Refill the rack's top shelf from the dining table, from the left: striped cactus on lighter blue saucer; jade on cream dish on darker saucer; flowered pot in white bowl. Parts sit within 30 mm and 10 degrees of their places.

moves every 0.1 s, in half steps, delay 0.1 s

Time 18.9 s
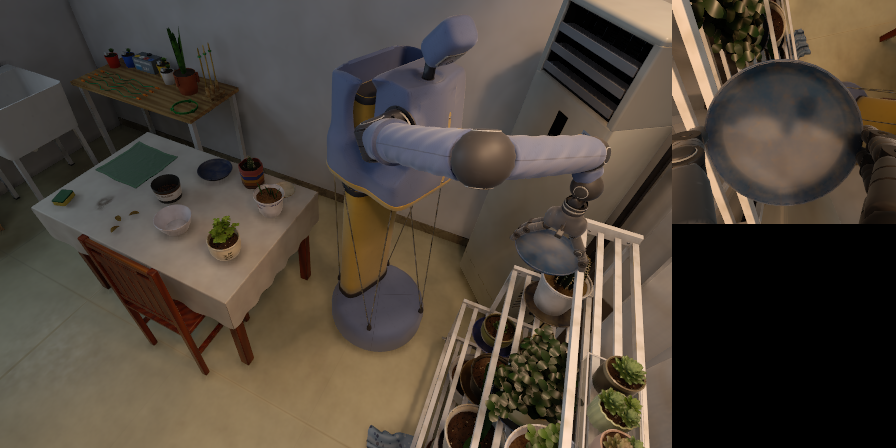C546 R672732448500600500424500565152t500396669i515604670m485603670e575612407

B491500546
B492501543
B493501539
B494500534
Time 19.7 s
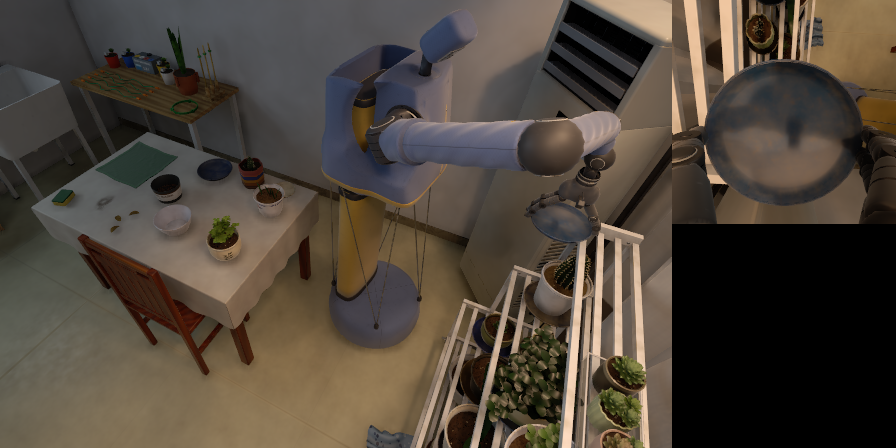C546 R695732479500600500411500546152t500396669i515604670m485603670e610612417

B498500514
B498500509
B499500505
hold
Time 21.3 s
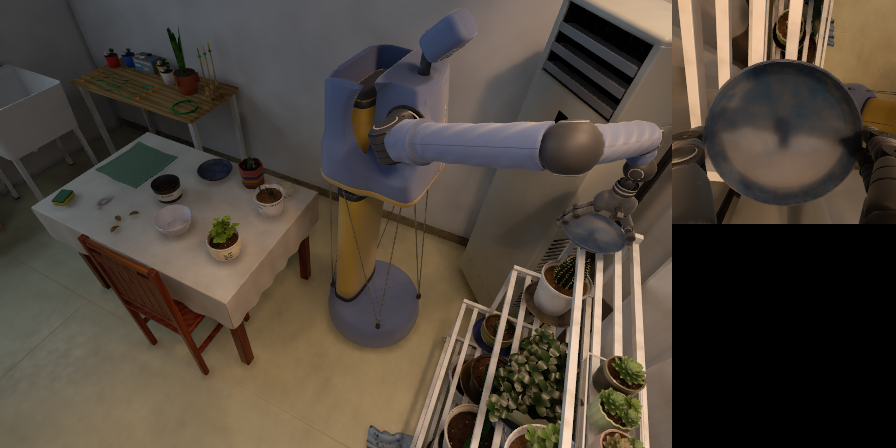C546 R720734466499600501410499544152t500396669i515604670m485603670e624616422

R552516459
R538528473497502497500
R525536486
R514538497
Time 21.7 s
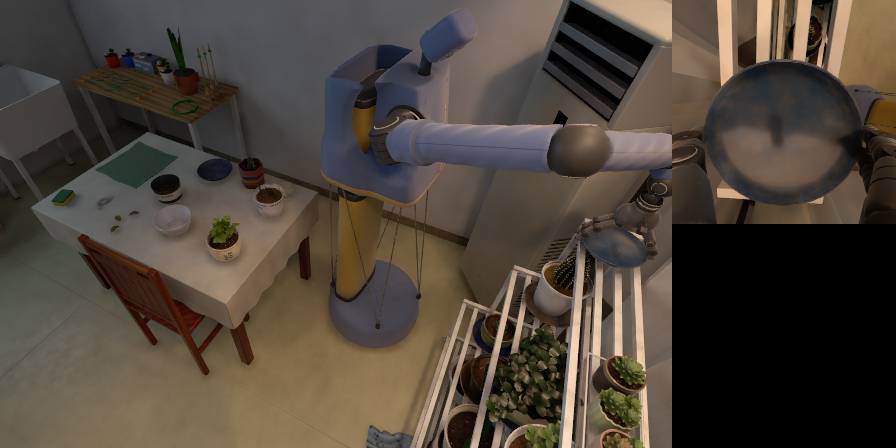C546 R732739456499600501411499545152t500396669i515604670m485603670e630620424

R507532504
R501518507
hold
hold
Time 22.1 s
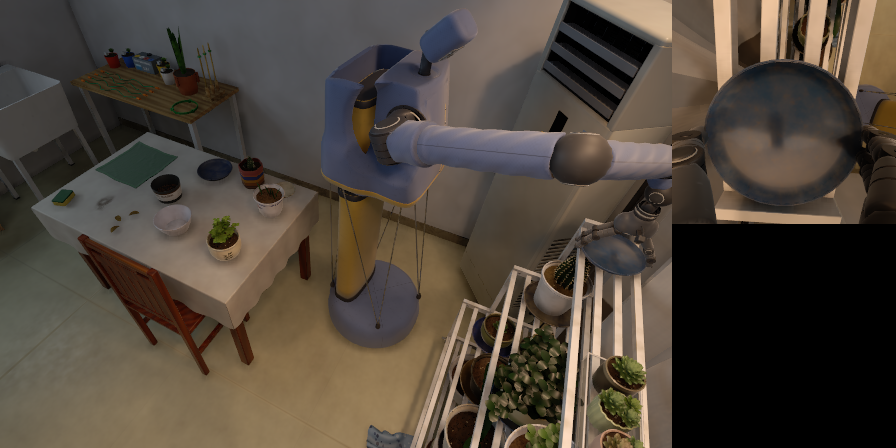C546 R734746456500600500411500545152t500396669i515604670m485603670e633625424

R499496501
hold
R501498504
R501498507
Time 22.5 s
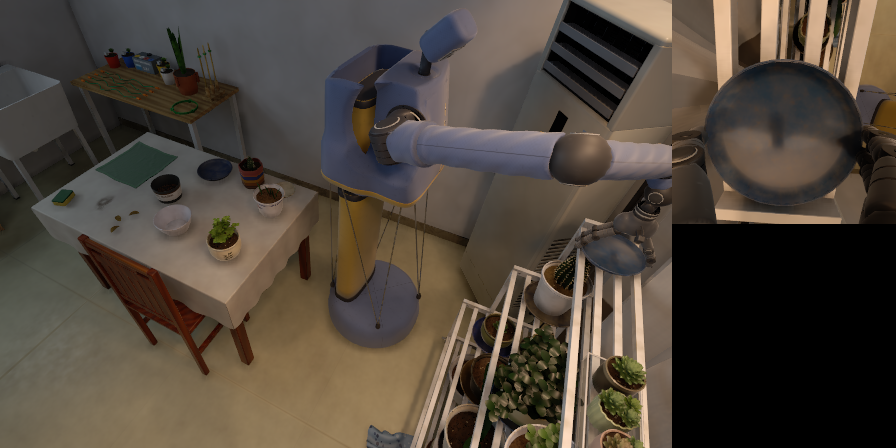C546 R734746455500600500411500545152t500396669i515604670m485603670e633625424

R502496510
R502496510
R502496510
R502498510
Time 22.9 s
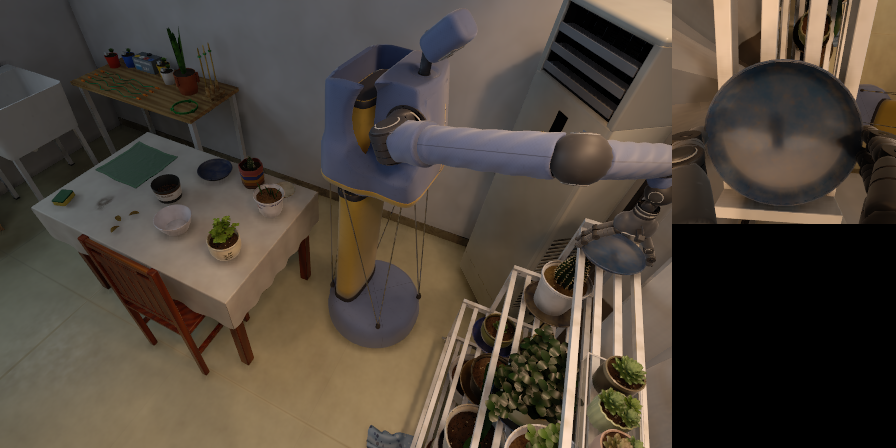C546 R735746457500600500411500545152t500396669i515604670m485603670e633625424

R502498510
R503498508
R504496510
R499496504
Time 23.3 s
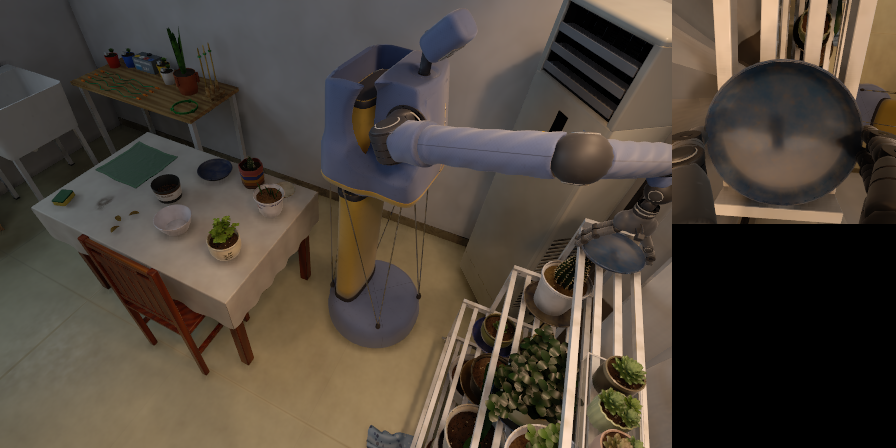C546 R735746458500600500411500545152t500396669i515604670m485603670e634625425

hold
hold
hold
hold
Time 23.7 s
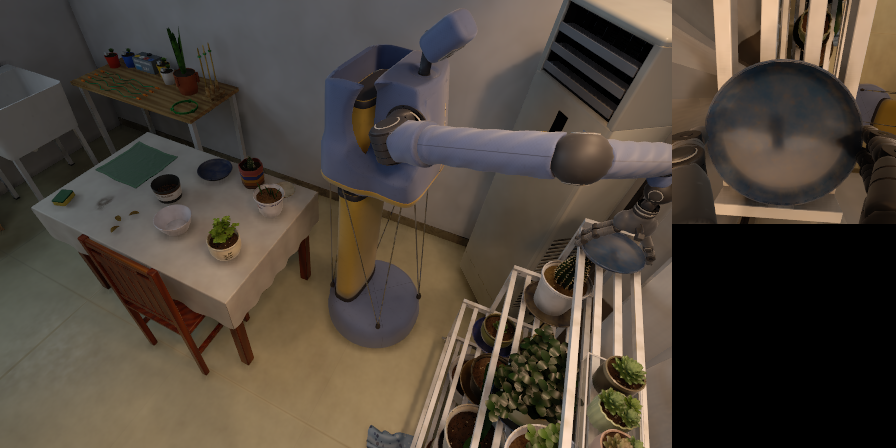C546 R735746458500600500411500545152t500396669i515604670m485603670e634625425

hold
R500502503
R499504501
R499504501
hold
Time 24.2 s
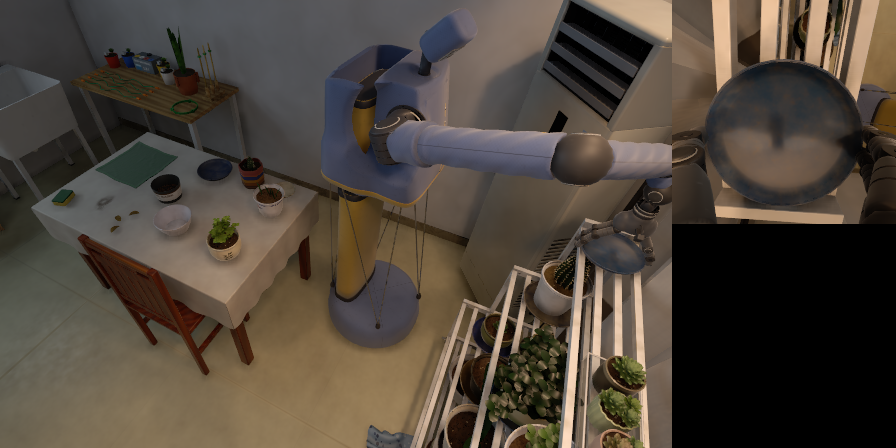C546 R735747458500600500411500545152t500396669i515604670m485603670e634626425

hold
Rt500512506i500490505m500492504
Rt500504502i500497501m500497501
Rt500499499i500501499m500501499
Rt500498498i500502498m500502498
Rt500497498i500503498m500503498
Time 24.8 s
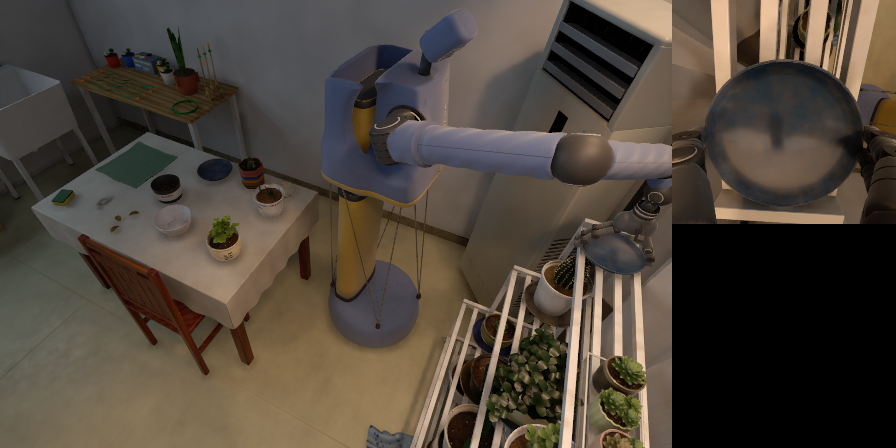C546 R735747457500600500411500545152t500395668i515605669m485604669e634626425

Rt500496497i500504497m500504497
Rt500489490i500512492m500512492
Rt500488490i500512492m500512492
Rt500491492i500509494
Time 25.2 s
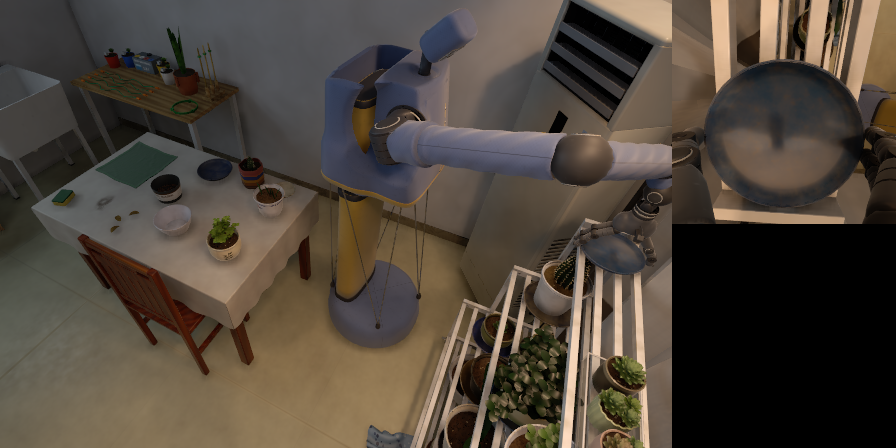C546 R735747457500600500411500545152t500390664i515610666m485609666e634626425

hold
R499494504
R499478504
R496458504
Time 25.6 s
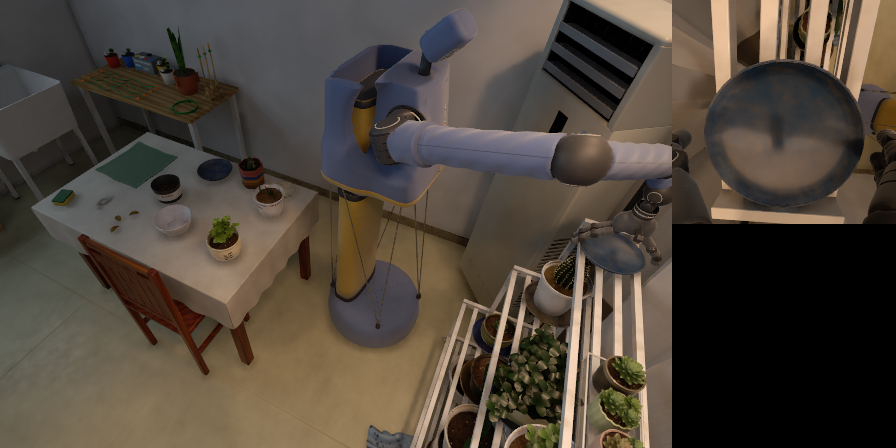C546 R735747457500600500411500545152t500381657i515619660m485618660e634626425

R482442513
R459438524
R432452537
R414472547e453478476
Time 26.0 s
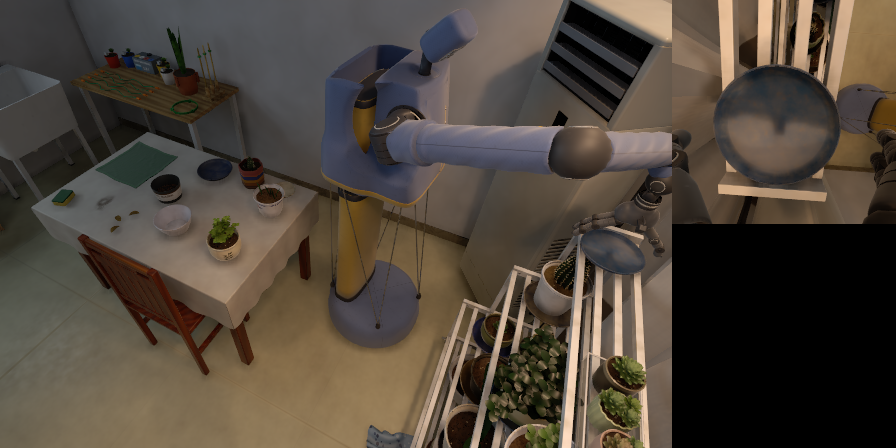C546 R731737460501600500411501545152t500381657i515619660m485618660e629620424

R406482550e452482475
R407484552e453486476
R416486549e459490479
R427486543
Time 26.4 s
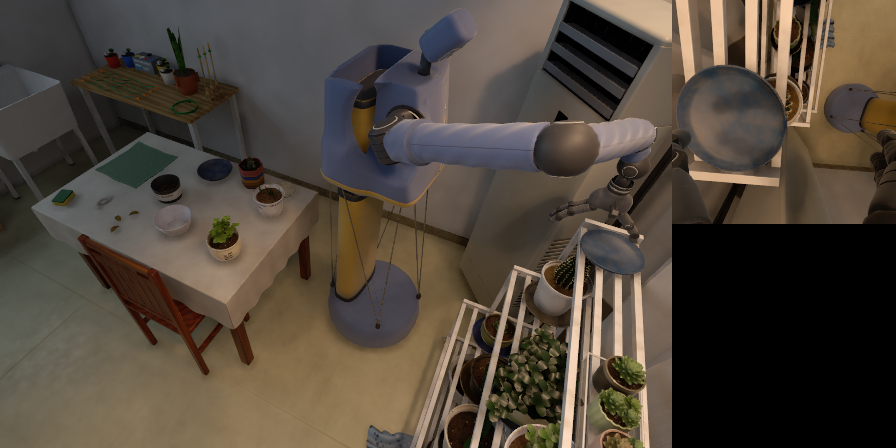C546 R712732469501600499411502545152t500381657i515619660m485618660e618615419

R444488534
R461494523
R480496514
hold
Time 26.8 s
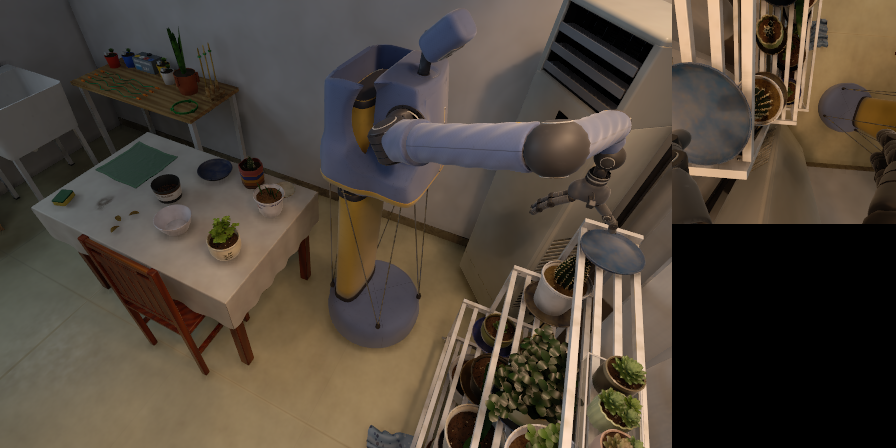C546 R699730476501600499411501545152t500381657i515619660m485618660e611613416

R499498504
hold
hold
hold
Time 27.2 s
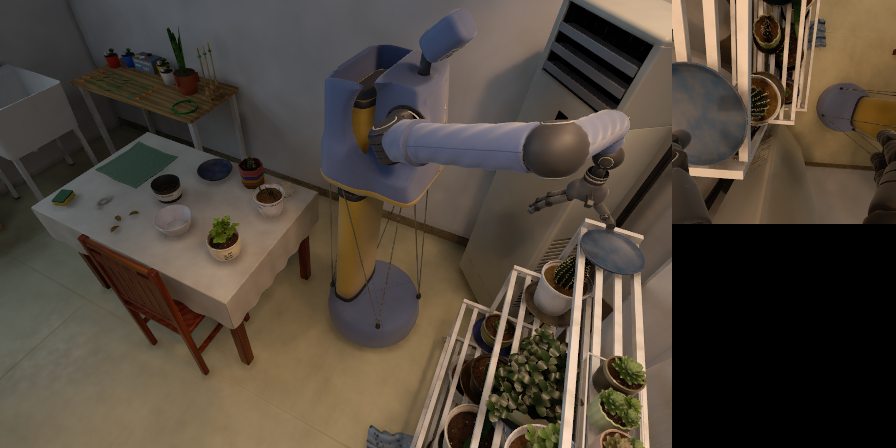C546 R698730476500600500411500545152t500381657i515619660m485618660e611613416

R499498504
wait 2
B500500499
R499498504 B499501495
B497501489
B495502483
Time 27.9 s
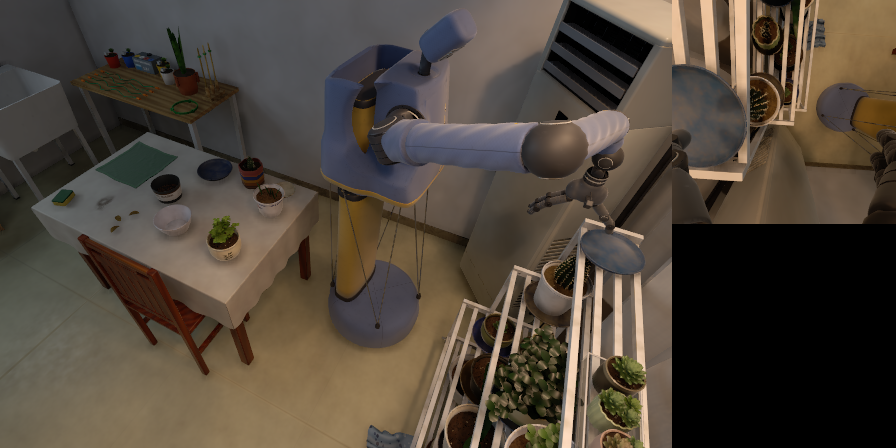C546 R697730475500600500411500546152t500381657i515619660m485618660e610613416

B493503478
B491504472
B490504466
B489505460
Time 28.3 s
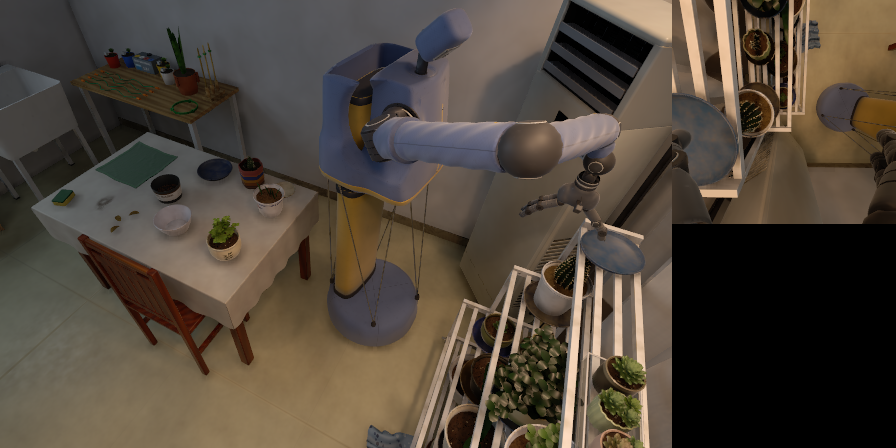C546 R687730469500600500415500552152t500381657i515619660m485618660e598613416

B487506456
B485506451
B484507446
B483508441
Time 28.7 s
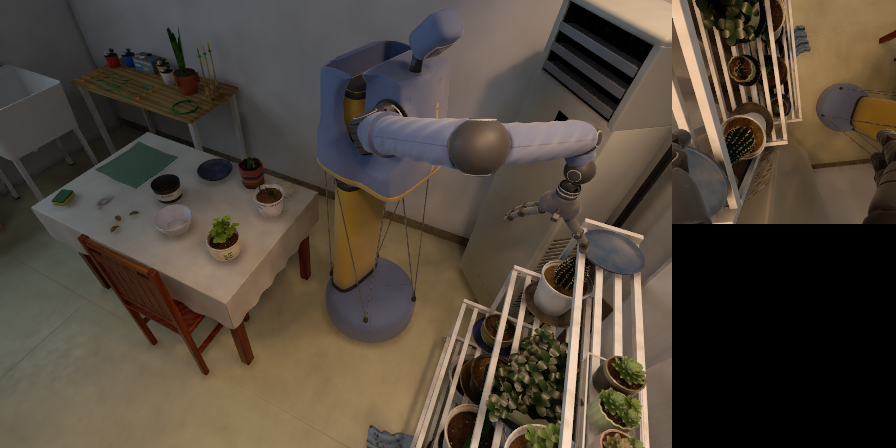C546 R667730459500600500423500564152t500381657i515619660m485618660e573613418

B482509437
B481509433
B480509429
B478510426
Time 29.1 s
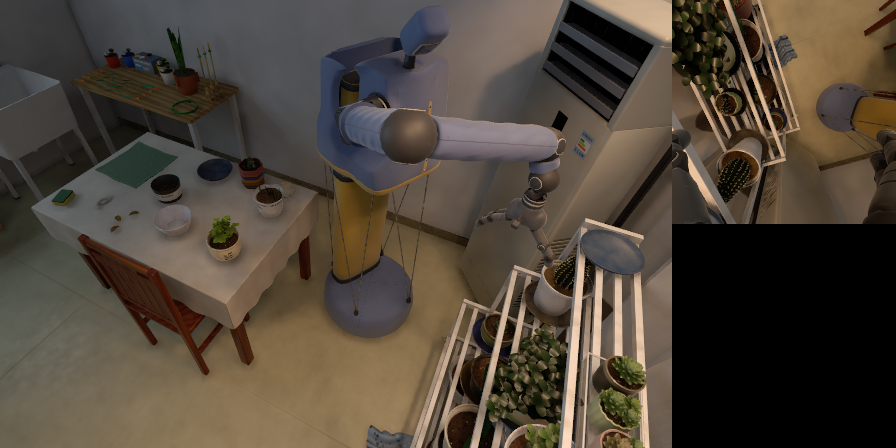C546 R638730449500600500437500577152t500381657i515619660m485618660e539613427

B477511423
B477511421
B477511419
B476511417
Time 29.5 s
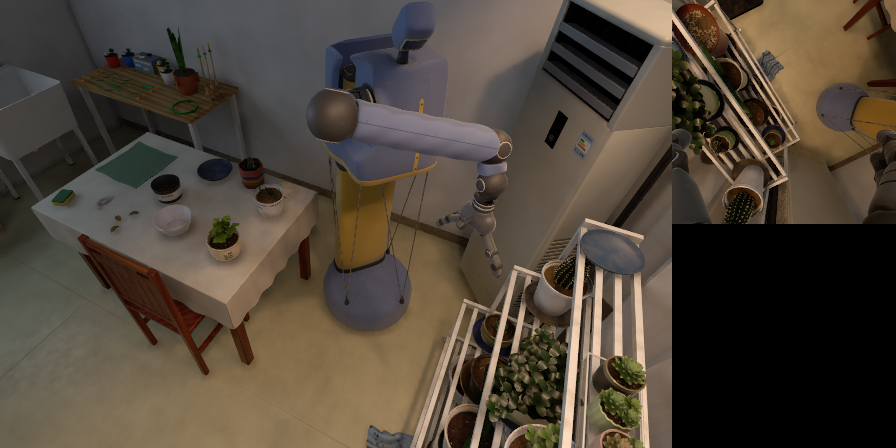C546 R601730446500600500456500590152t500381657i515619660m485618660e500613447

B476512415
B475512414
B475512413
B475512414
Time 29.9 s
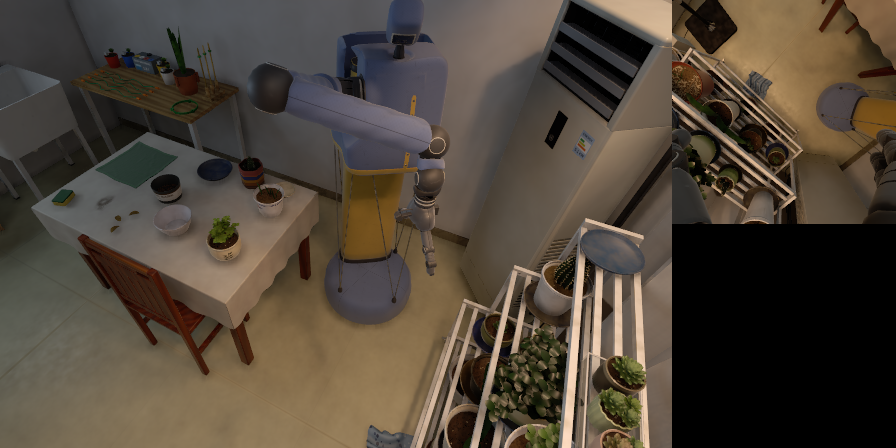C546 R560730452500600500481500598152t500381657i515619660m485618660e463613478

B475512414
B475512414
B476512415
B476512416
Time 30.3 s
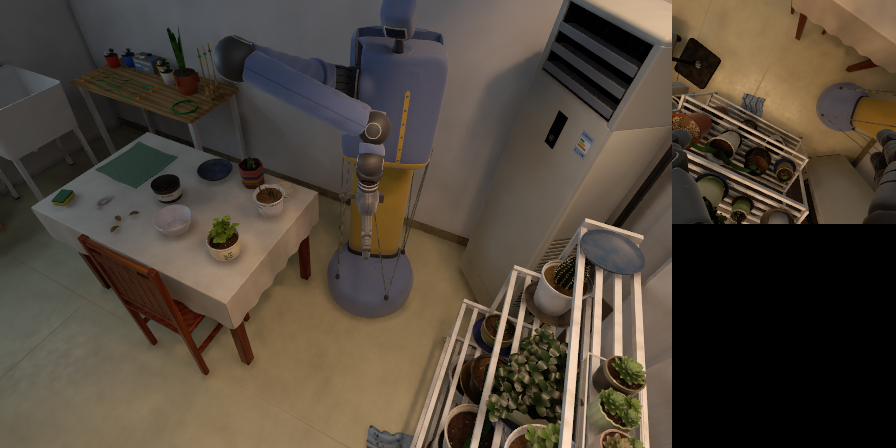C546 R522730468500600500506500600152t500381657i515619660m485618660e435613519

B476512418
B477511420
B478511422
B478510426
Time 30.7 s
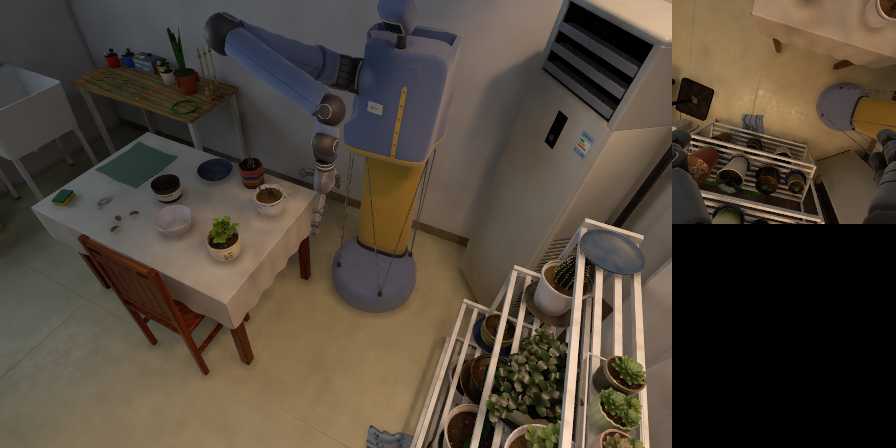C546 R491730492500600500530500595152t500381657i515619660m485618660e419613563

B479510429
B480509432
B482509436
B483508440
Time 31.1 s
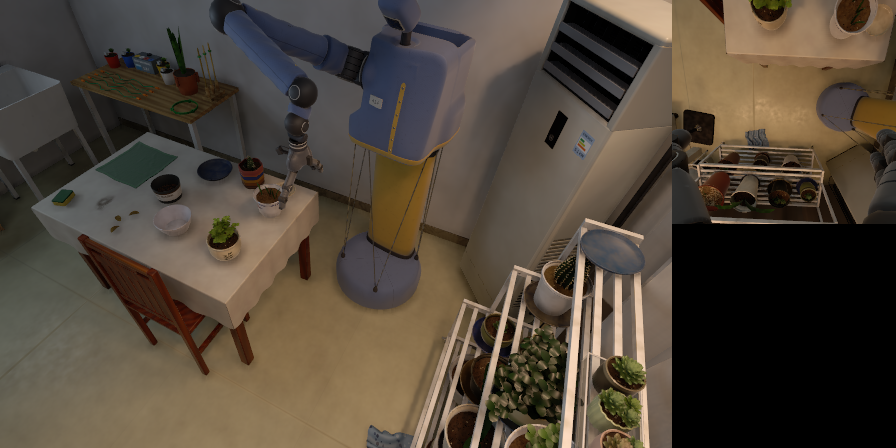C546 R470730519500600500550500587152t500381657i515619660m485618660e414613604

B484507445
B485507450
B486506454
B488505459
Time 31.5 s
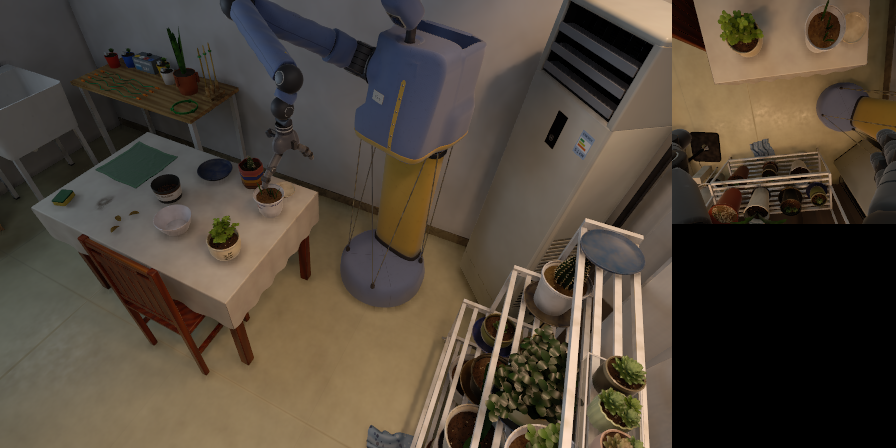C546 R458730541500600500563500578152t500381657i515619660m485618660e416613636

B490505465
B491504470
B493503476
B495502482
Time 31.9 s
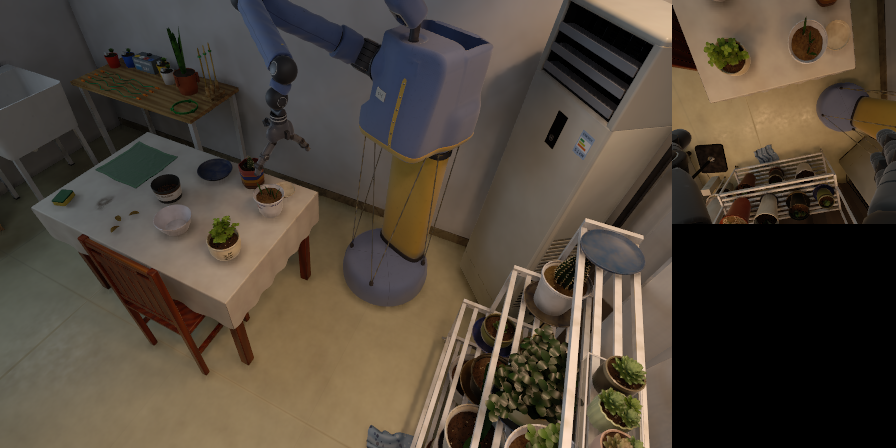C546 R452730556500600500571500571152t500381657i515619660m485618660e421613656

B496502487
B498501493
hold
hold
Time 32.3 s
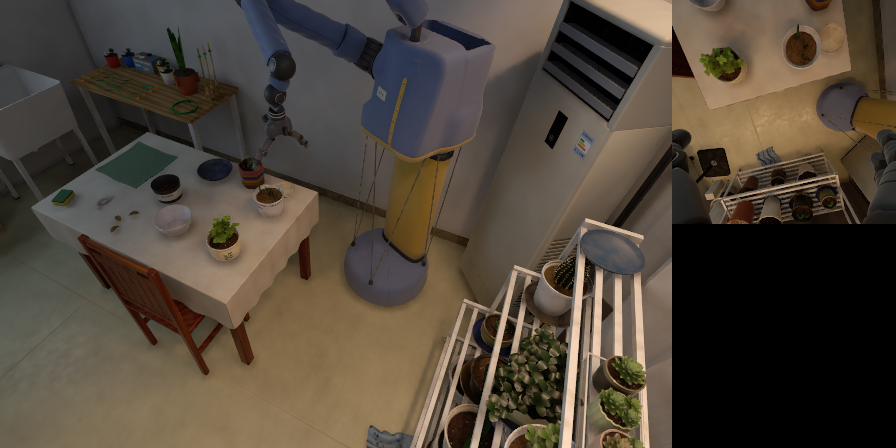C546 R450730561500600500573500568152t500381657i515619660m485618660e423613664

hold
hold
hold
R494506517t500509508i500490506m500491506
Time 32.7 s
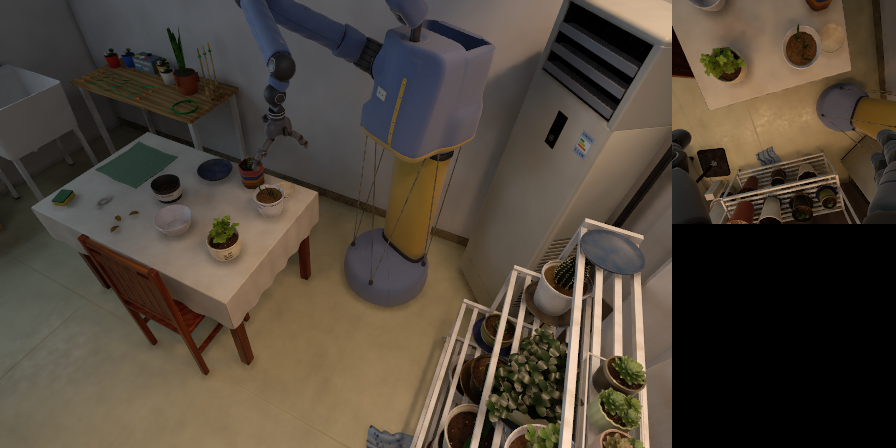C546 R450730561500600500573500568152t500381657i515619660m485618660e423613664

R483518538t500513511i500487509m500487509
R471528559t500513510i500487508
R462534573t500513510i500491507m500491506e477528571
R458540582t500511508i500486509m500488508e478530582
